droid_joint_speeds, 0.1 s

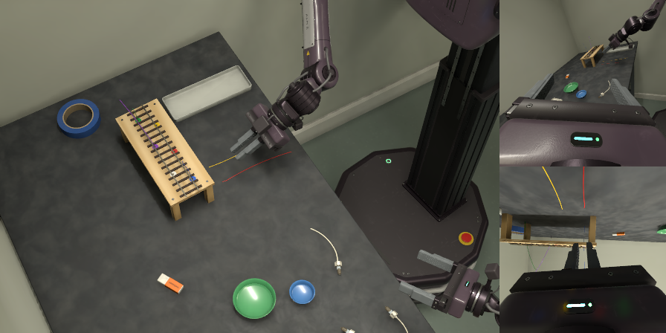R joints 18 31 -71 86 45 -43 38, 554 -155 955, 85 -14 -51, 9 99 -12, 14. L joints 21 66 -62 62 13 76 -146, 476 367 1065, 41 -91 -7, -84 -35 -41, 110. Torso joints 945. Base. Camera 1133 741 2604, -30 -44 -85, -80 60 -3

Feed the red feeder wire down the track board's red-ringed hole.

[-0.33, 0.02, 0.79, 0.44, -1.22, -0.83, 0.45, 0.87, 0.00, 0.00, 0.00, 0.00, 0.00, 0.00, 0.00, 0.00, 0.000, 0.000, 0.000, 0.00]
